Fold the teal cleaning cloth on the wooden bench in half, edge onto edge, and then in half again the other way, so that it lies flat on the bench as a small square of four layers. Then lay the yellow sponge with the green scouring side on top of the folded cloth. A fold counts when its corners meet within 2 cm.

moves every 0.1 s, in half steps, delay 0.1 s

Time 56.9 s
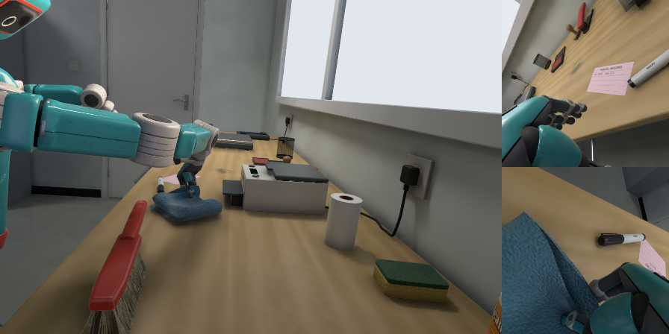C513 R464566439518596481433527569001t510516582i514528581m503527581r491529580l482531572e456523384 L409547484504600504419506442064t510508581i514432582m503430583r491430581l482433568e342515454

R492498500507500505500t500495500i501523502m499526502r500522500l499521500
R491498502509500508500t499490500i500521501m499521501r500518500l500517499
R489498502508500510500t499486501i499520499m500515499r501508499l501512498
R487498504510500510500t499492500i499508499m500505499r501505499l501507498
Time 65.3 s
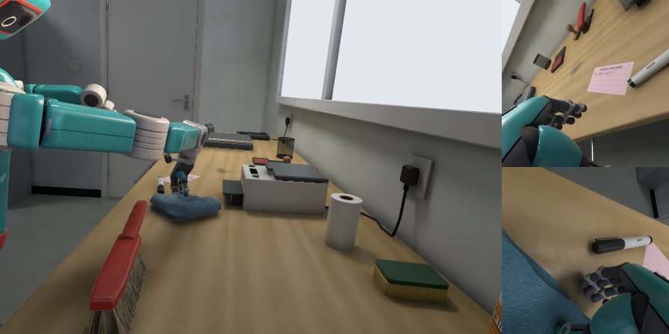C513 R459568445526594476435535568034t510509582i514553583m503553583r492553580l482554572e450523392 L409547484504600503419506442064t510508581i514432582m503430583r491430581l482433568e342515454

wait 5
Rt500500501
hold
hold
hold
R500498492495500495500
R502498490491500492500
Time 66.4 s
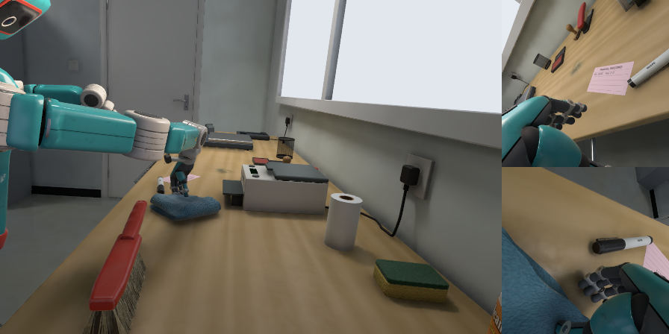C513 R459568444526594476435535568034t510509583i514553583m503553583r492553580l482554572e450523391 L409547484504600503419506442064t510508581i514432582m503430583r491430581l482433568e342515454

R505498487493500493500t500500499
R507500485
R509500483496500499500
R510498481
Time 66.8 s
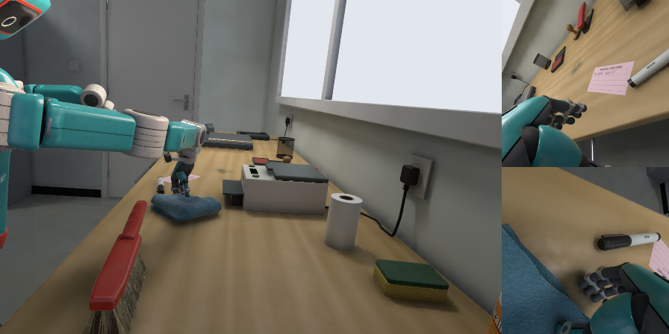C513 R460568443530591472437541566033t510510582i514553583m503553583r492553580l482554572e450522392 L409547484504600503419506442064t510508581i514432582m503430583r491430581l482433568e342515454

R509498483498500502500t500499500
R507498485
R502498488
Rt500499500
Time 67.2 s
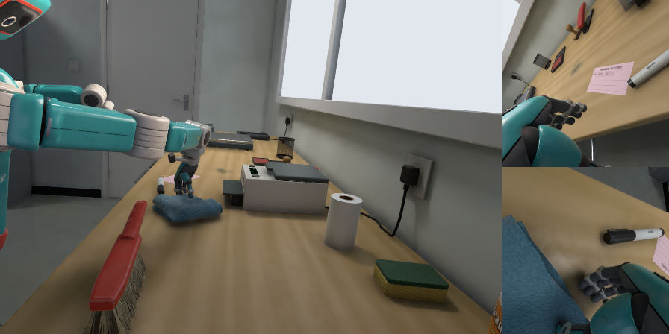C513 R463568441529591469437542565034t510509582i514553583m503553583r492553580l482554572e450522391 L409547484504600503419506442064t510508581i514432582m503430583r491430581l482433568e342515454

hold
hold
R499500494497500493500t500505500i500495500m500495500r500495500l500495500
R500500492494500487500
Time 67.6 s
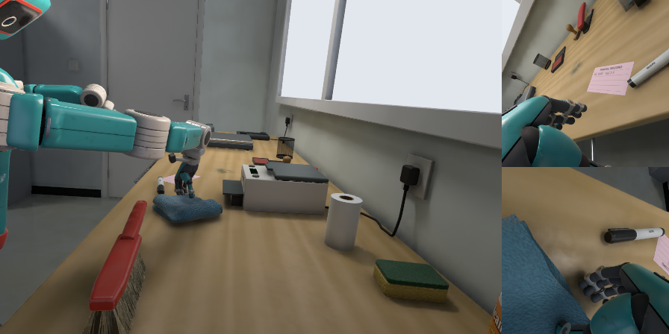C513 R463568441530590469437543565034t510509582i514553583m503553583r492553580l482554572e451522391 L409547484504600503419506442064t510508581i514432582m503430583r491430581l482433568e342515454

R500500490491500484500t500505500i500495500m500495500r500495500l500495500
R502500490491502484500t500504500i500497500m500497500r500496500l500497500
R502500490492502488500t501506499i500497499m500498499r500494500l500494500
R500498490493500493500t502523492i500488496m500493497r500494500l500494500
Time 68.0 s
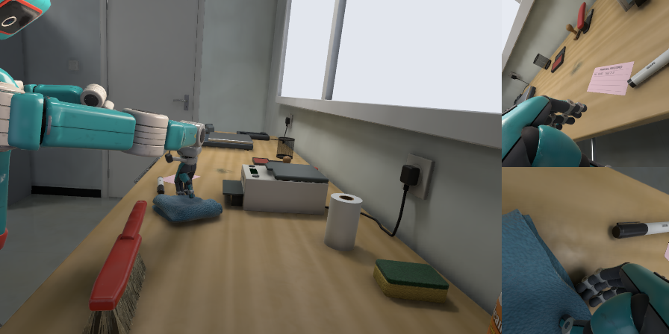C513 R464568440539584463443554562023t510514582i514547583m503547583r492547581l482548572e450522392 L409547484504600503419506442064t510508581i514432582m503430583r491430581l482433568e342515454

Rt505536480i499479492m500488496
Rt505533478i499480492m500488496r500497500l500497500
Rt503520488i499485495m500493498r500496500l500496500
Rt502510496i499489497m501495499r500496500l500496500
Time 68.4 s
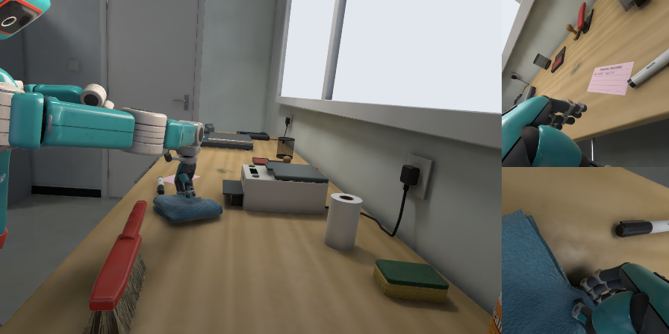C513 R464568439541582461444557560000t511531577i514542582m502541581r492542581l482542572e449521393 L409547484504600503419506442064t510508581i514432582m503430583r491430581l482433568e342515454

Rt501504499i500491497m501496499r500495499l500496500
Rt501501501i501493498m500497500r500496499l500497500
Rt500498502i500494499r500496499l500497500
Rt500497502i500495499m500499500
Rt500496502i500496499m500499500r500497500
Rt500496502l500499500
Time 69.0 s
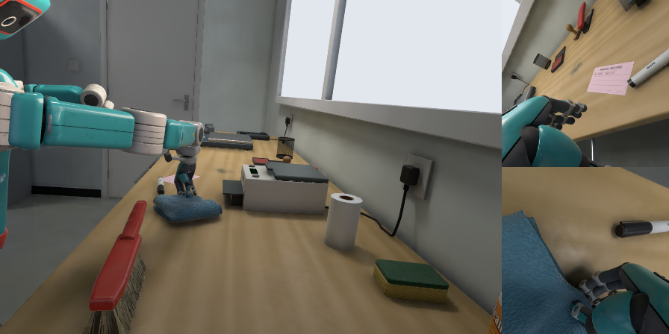C513 R464568440541582461444556560001t510529579i514540583m502539582r491537580l482537572e449521393 L409547484504600503419506442064t510508581i514432582m503430583r491430581l482433568e342515454

hold
Rt500497501i500499500
Rt500497501r501498499
hold
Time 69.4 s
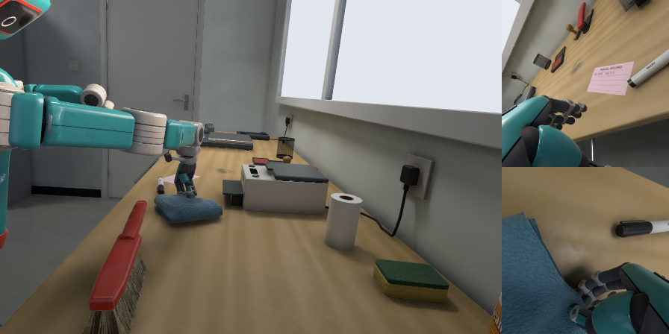C513 R464568440541582461444556560003t510526581i514539582m502539582r491535581l481536572e449521393 L409547484504600503419506442064t510508581i514432582m503430583r491430581l482433568e342515454

Rt500497501
Rl500499500
hold
hold
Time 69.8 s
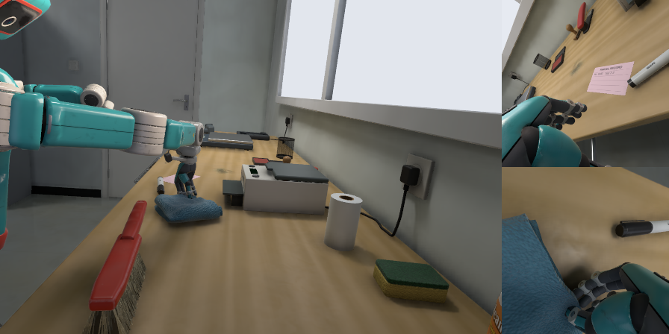C513 R464568439541582461444556561006t510523582i514539582m502539582r492534580l481536572e449522393 L409547484504600503419506442064t510508581i514432582m503430583r491430581l482433568e342515454

hold
R504500491502500498500
R508502489
R510500488502500498500
R510498490
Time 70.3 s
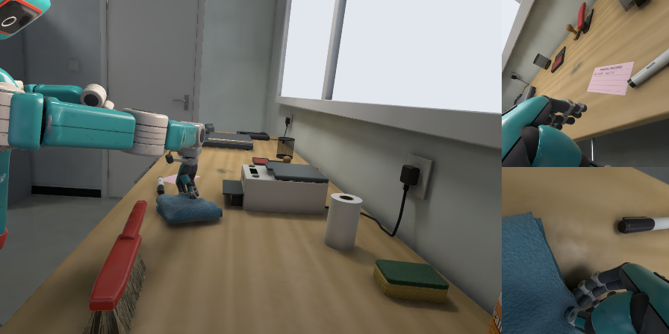C513 R466568439542583462444556561007t510522582i514539582m502539582r492534580l481535572e450522392 L409547484504600503419506442064t510508581i514432582m503430583r491430581l482433568e342515454

R506498491
hold
hold
R499492494507504507500t500499500
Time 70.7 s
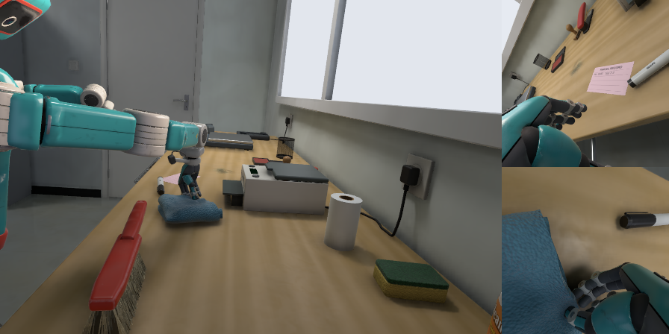C513 R467568438542583463444556561007t510522582i514539582m502539582r492534580l481535572e450522392 L409547484504600503419506442064t510508581i514432582m503430583r491430581l482433568e342515454

R503486494511508516500t500494501i500506501m500506501r499507502l499507501
R503486493512510521500t500484501i500516501m500516501r499517502l498518501
R504488491514512521500t500479500i500522500m500520500r500527500l500525499
R502488490517516519500t500482500i500518500m500517500l501518498e518496481
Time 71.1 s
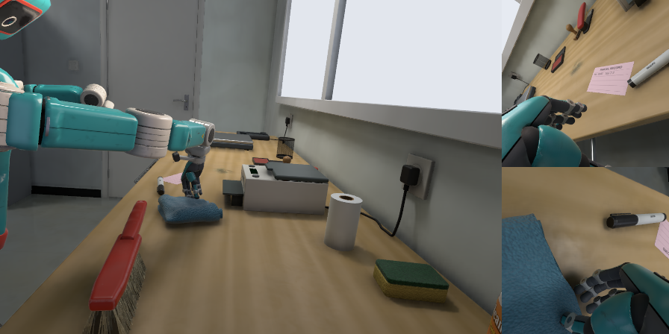C513 R468566439530589467442545569026t510513583i514549584m502549583r491544582l479546574e452521390 L409547484504600503419506442064t510508581i514432582m503430583r491430581l482433568e342515454

R502490488517518515500t500490499i500510499m500511499l502512497
R500494488516518511500r500506499l501506498
R498498489513518508500
R498500489507520505500
